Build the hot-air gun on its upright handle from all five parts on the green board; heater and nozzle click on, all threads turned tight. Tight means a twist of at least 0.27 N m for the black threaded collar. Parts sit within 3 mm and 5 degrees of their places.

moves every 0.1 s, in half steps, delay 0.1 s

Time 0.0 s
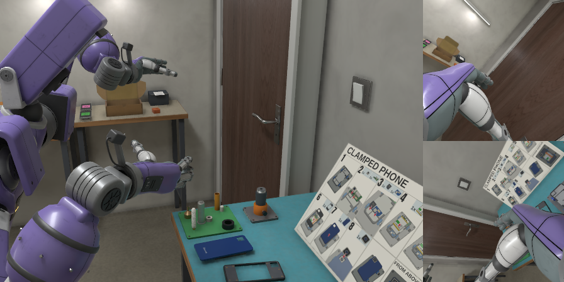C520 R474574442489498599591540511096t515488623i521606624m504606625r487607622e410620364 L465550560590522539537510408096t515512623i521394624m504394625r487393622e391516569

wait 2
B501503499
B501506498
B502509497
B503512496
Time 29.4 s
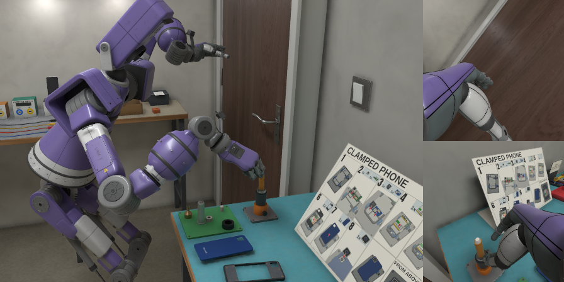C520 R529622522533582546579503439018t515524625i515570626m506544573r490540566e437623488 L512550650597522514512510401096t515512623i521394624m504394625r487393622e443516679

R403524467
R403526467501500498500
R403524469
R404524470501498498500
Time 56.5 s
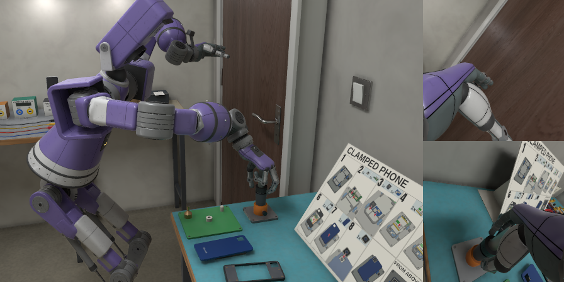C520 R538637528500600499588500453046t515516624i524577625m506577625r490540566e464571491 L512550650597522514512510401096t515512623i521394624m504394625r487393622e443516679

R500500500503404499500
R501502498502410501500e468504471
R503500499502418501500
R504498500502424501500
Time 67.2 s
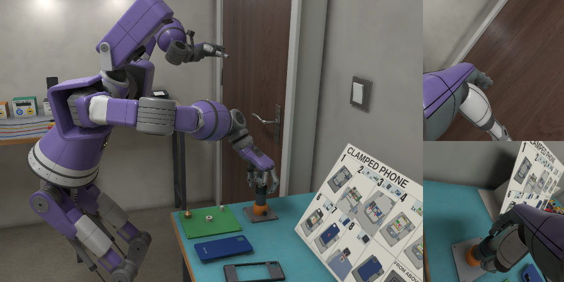C520 R538637528499600499589500454046t515516625i524577625m507577625r490540566e464569492 L512550650597522514512510401096t515512623i521394624m504394625r487393622e442516679

R500500500502402501500e456494458
R500500500502410501500
R503500499503422499500e484500485
R503500497503428499500
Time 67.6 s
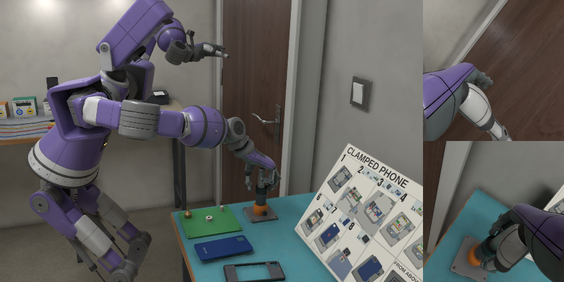C520 R537637528499600499598501522046t515516625i524577625m507577625r490540566e455568482 L512550650597522514512510401096t515512623i521394624m504394625r487393622e442516679

R505498498501430498500
R503500499500426500500e504562500
R503500499500422500500e517576513
R500502500500424500500t500505499i500496500m500496500
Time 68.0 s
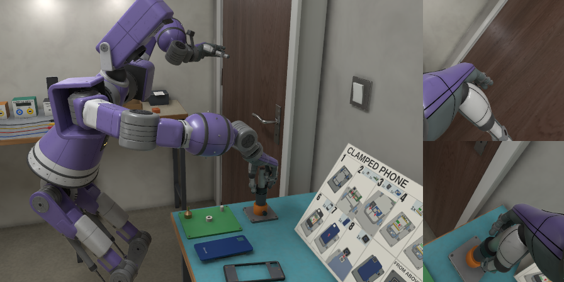C520 R538637528499600500573501568046t515516625i524577625m507577625r490540566e455574482 L512550650597522514512510401096t515512623i521394624m504394625r487393622e443516679

R502500501501428498500t500505499
R499502502501444498500t500505500i500496500m500496500
R499500502500472500500t499503500i500496500m500496500
R500500500t499503500i500496500m500496500
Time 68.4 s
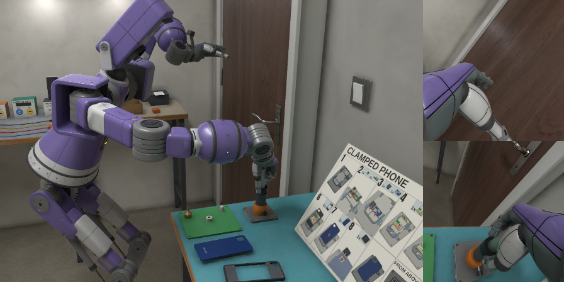C520 R538637528500600501536499593037t516521624i524573625m507573625r490540566e461583488 L512550650597522514512510401096t515512623i521394624m504394625r487393622e443515679

Rt500504500i500496500m500496500
R501500498498516499500t500500501i500496500m499500500
R501500498498544499500t500499500i500501500
R499500497500568500500t500505499i500499500m500498499r500500499
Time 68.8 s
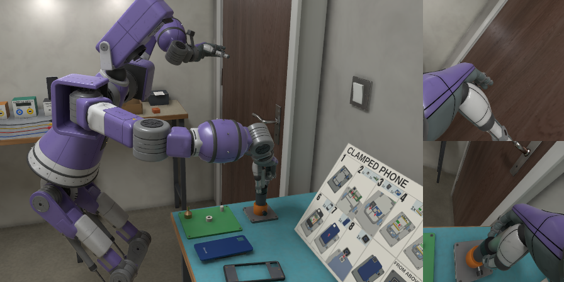C520 R538637528500600500543500590033t515522625i524569625m506571625r490540566e461583488 L512550650597522514512510401096t515512623i521394624m504394625r487393622e443515679

R498500499500580500500t501511498i499496499m500495499r500500497
R500500500500580500500t501514497i499493499m500492498
R500500500501578498500r500500497
R497500501503578499500t501513497i499492498m500492498r500500497
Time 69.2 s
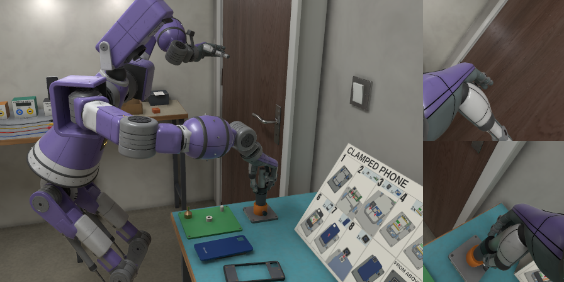C520 R538637528500600499584501554031t515524624i524570625m506570625r490540563e454579481 L512550650597522514512510401096t515512623i521394624m504394625r487393622e443515679

R497500501502578501500
R500500500499586502500i499492498m500491497r500500497
R500500500500600500500r500501497
R500500500500606500500
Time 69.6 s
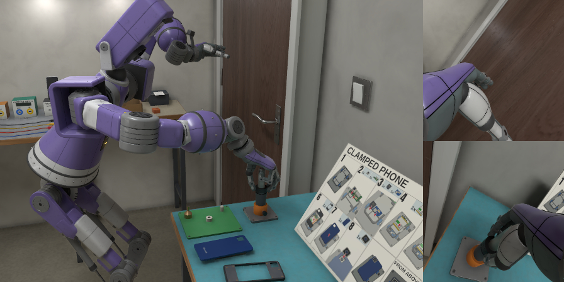C520 R538637528499600500600501497030t515525624i524570625m506570625r490540560e455576481 L512550650597522514512510401096t515512623i521394624m504394625r487393622e443515679

R500500500500612500500r500501497e559500559
R500500500499612502500
R500500500497612501500
R500500500497610501500r500501499e557510586
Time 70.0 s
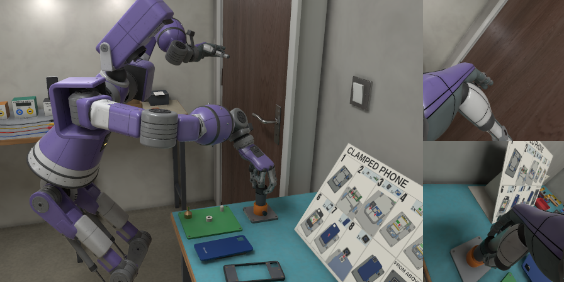C520 R538637528500600501567500426030t515524624i524569625m506569625r490542557e466577492 L512550650597522514512510401096t515512623i521394624m504394625r487393622e442516679

R498500499499610502500
R498502499499610502500e545500594
R498502499499610502500e541484601
R500500500497600501500t501514497m499494499r500501500
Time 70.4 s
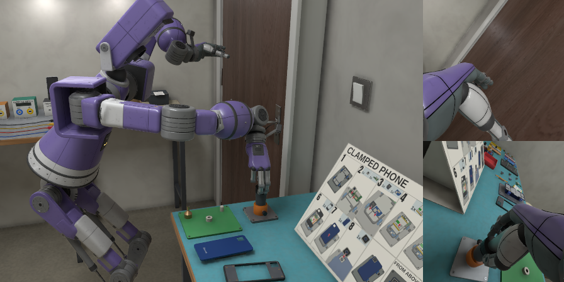C520 R538637528500600501492501400030t516523624i524569625m506569625r490543556e476579511 L512550650597522514512510401096t515512623i521394624m504394625r487393622e442516679

R500500500498584499500
R498500499500556500500
R498500499500526500500
hold
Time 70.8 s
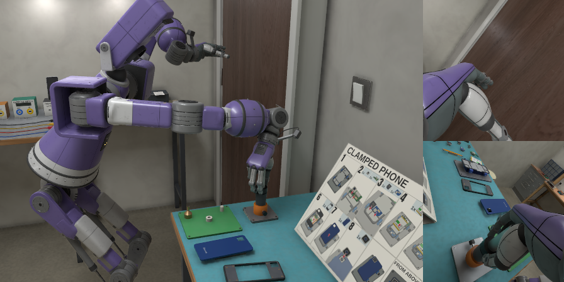C520 R538637528500600500443500418030t516523624i524569625m506568625r490543556e482580528 L512550650597522514512510401096t515512623i521394624m504394625r487393622e443516679

hold
Rt499513497i499494499
R500500500500496500500t499506499i500497500m500498499
Rt500499500i500501500m500501500
R501500498500492500500m500501500
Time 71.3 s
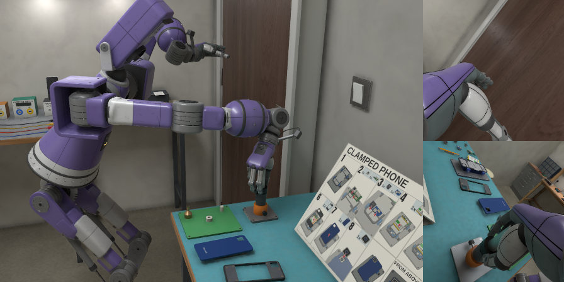C520 R538637528500600500443500418031t516523624i524569625m506569625r490543556e482580529 L512550650597522514512510401096t515512623i521394624m504394625r487393622e443516679

R501500498500470500500t500498500i500502500m500502500e494484466
R501500498500444500500t500498500i500502500m500502500
R499500497500416500500t500496500i500504500m500504500
R500500500500396500500t499495500i500505500m500506500r500498504
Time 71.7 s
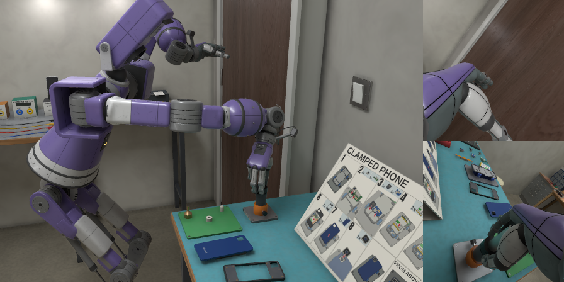C520 R538637528500600500461500408035t517521624i524571625m506571625r490543556e481578523 L512550650597522514512510401096t515512623i521394624m504394625r487393622e442516679

R500500500502388501500r500497506e461468406
R497500501502390501500t499498500i499503500r500497507
R497498501502388501500m501501500r500499506e450478412
R499500502502386501500r500500504
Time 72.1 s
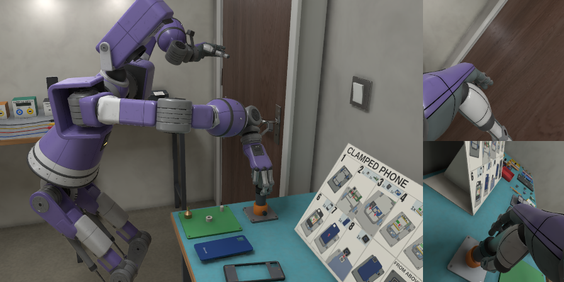C520 R538637528500600500537500407045t516517624i524576625m506577626r490540561e473572504 L512550650597522514512510401096t515512623i521394624m504394625r487393622e442516679

R500500500502388501500e440492421
R500498500501386498500r500500501
R500500500503392499500r500500501e445500443
R500500500502396501500e457492460
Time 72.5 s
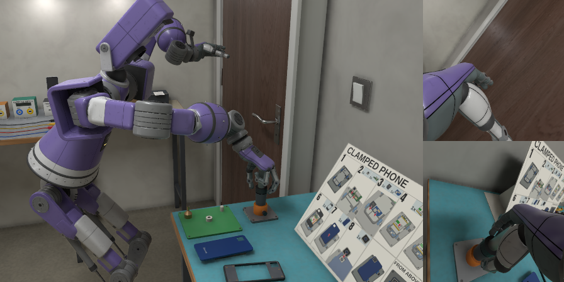C520 R538637528499600499594500465046t516516624i523577625m507577626r490540565e461570487 L512550650597522514512510401096t515512623i521394624m504394625r487393622e442516679

R501498498503410499500
R503500499503422499500
R503500497502428501500
R505500498500428500500
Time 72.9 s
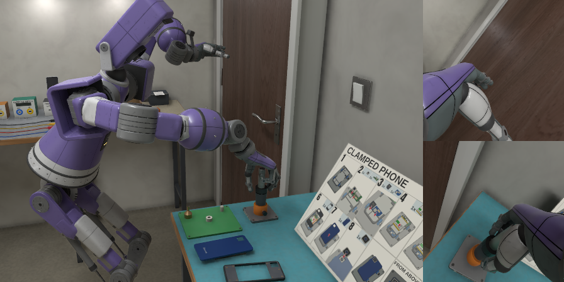C520 R538637528500600499595501532046t516516624i523577625m507577626r490540566e454570481 L512550650597522514512510401096t515512623i521394624m504394625r487393622e443516679

R504500500501424498500e511552506
R502500501500426500500t499501500i500499500m500498500e519564518
R500500500500428500500t499505500i500495500m500495500
R500500500501430498500m500495500
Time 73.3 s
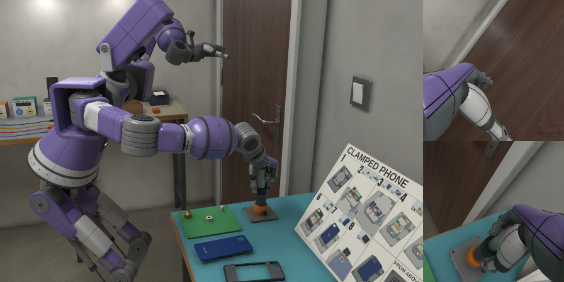C520 R538637528500600499565501576045t515517624i523577625m507577625r490540566e456580483 L512550650597522514512510401096t515512623i521394624m504394625r487393622e442516679

R499504502500450500500t500505500i500495500m500495500
R499500502500480500500t500504500i500495500m500494500
Rt500504500i500495500m500495500
R501500498500502500500t500499500i500495500m500499500
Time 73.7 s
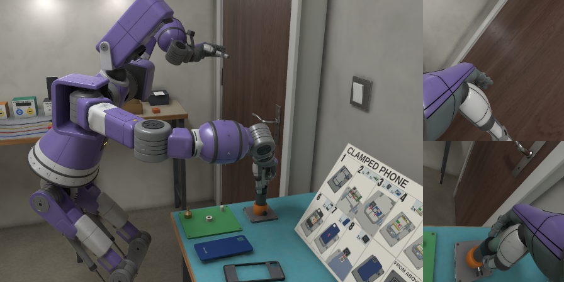C520 R538637528500600500535500593034t515521624i523571625m507570626r490540566e462584488 L512550650597522514512510401096t515512623i521394624m504394625r487393622e443515679

R501500498500524500500t500502500i500499500m500498499
R501500498498554499500t501508498i500497499m500495498r500500499
R499500497498570499500t501514497i499495498m499493497r500500497
R498500499500576500500t501515497i499492498m499491497e469468469
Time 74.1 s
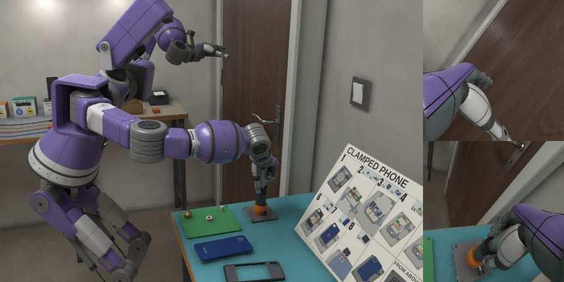C520 R538637528500600500552500585032t515522625i524569626m507569626r490540566e458583485 L512550650597522514512510401096t515512623i521394624m504394625r487393622e443515679

R498500499500578500500t501513497r500500497
R498498499500578500500r500500497
R498500499500576500500
R498500499500578500500r500500497
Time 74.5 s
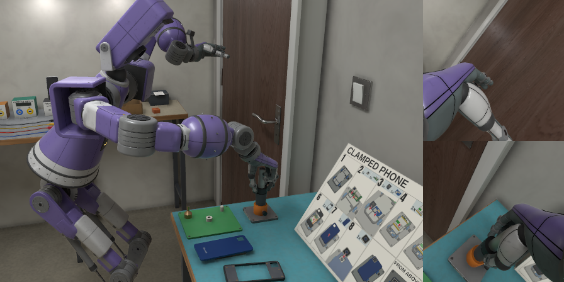C520 R538638528499600499589501545030t514524624i524569625m506569625r490540562e453577480 L512550650597522514512510401096t515512623i521394624m504394625r487393622e442516679

R498500499500590500500
R500500500500602500500r500501497
R500500500498608499500
R498500499498610499500
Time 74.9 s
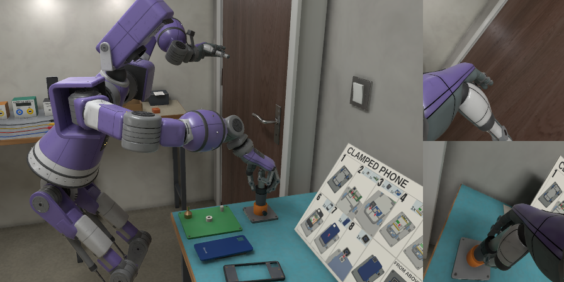C520 R538638528499600501599501483030t515525624i524569625m506569625r490541559e457576483 L512550650597522514512510401096t515512623i521394624m504394625r487393622e442516679

R498500499498610499500r500501498e562504573
R500500500497612501500
R500500500497612501500
R498500499499612502500e549514589
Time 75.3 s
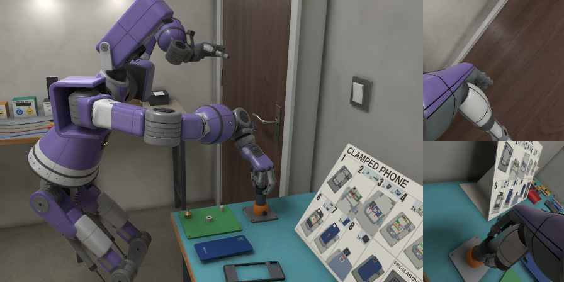C520 R538638528500600501556500417030t515524624i524568625m506568625r490542556e469578497 L512550650597522514512510401096t515512623i521394624m504394625r487393622e443515679

R497500501499610502500e547492597
R497500501499606502500e539484599
R500498500498596499500
R500498500498580499500
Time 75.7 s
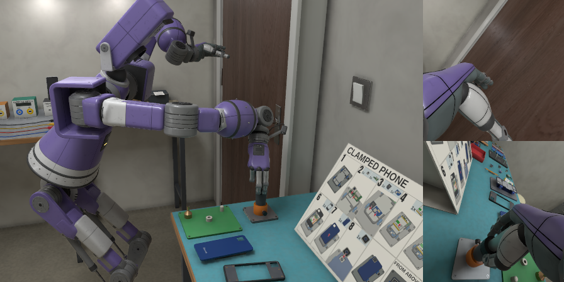C520 R538638528500600501478500402030t516523624i524568625m506568625r490542556e479578517 L512550650597522514512510401096t515512623i521394624m504394625r487393622e442516679

R498500499500548500500
R498500499500518500500
Rt499513497m500493498r500501500
hold
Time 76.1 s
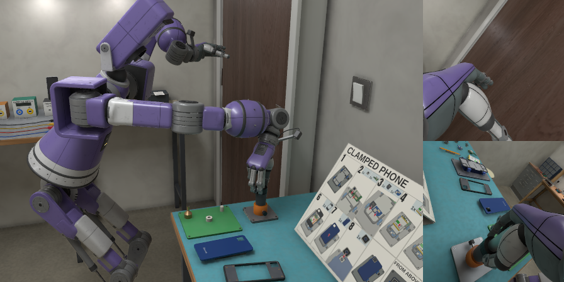C520 R538638528500600500443500418030t516523624i524568625m506568625r490542556e482581529 L512550650597522514512510401096t515512623i521394624m504394625r487393622e442516679

Rt499511498i499494499m500495499
Rt500504499i500498499m500498499
R500500500500496500500t500499500i500501500m500501500r500499500
Rt500499500
R500500500500494500500t500498500i500502500m500502500
R500500500500474500500t500498500i500502500m500502500e494486470
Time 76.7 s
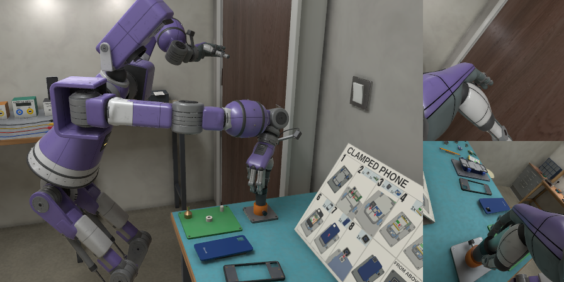C520 R538638528500600500444500417033t516521624i524570625m506569625r490542556e482581529 L512550650597522514512510401096t515512623i521394624m504394625r487393622e442516679

R503500499500446500500t500495500i500506500m500506500r500500501
R501500498500418500500t499495500i499507500m500507500r500499505
R501498498501398498500t499497500
R498498499503388499500i500502500r500499505e464468405
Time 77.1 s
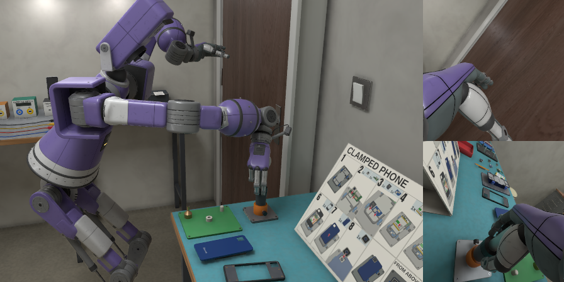C520 R538638528500600499485499401044t516517624i524576625m506576625r490541559e479577519 L512550650597522514512510401096t515512623i521394624m504394625r487393622e442516679

R497500501502388501500r500499505
R499500502500388500500r500499505e451476415
R499500502500388500500
R497500501502390501500e440490421
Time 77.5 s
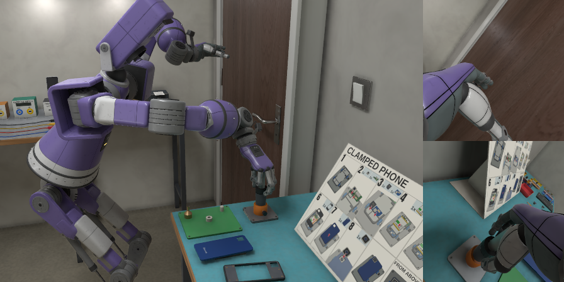C520 R538638528500600500562500422046t515516624i524577625m506577625r490540565e470571499 L512551650597522514512510401096t515512623i521394624m504394625r487393622e442516679

R498500499502388501500
R500500500502394501500
R500502500502398501500e454492457
R503500499503408499500
